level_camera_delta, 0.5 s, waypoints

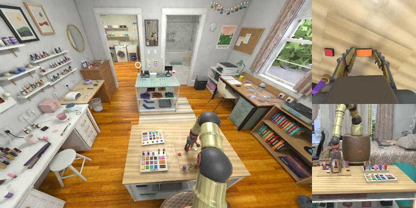R 353 1059 589, 0 100 -1, 86 0 51, 63. Base. Camera 1092, 0 61 79, 100 0 0

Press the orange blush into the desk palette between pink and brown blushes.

R500500501499499501483 B500500500
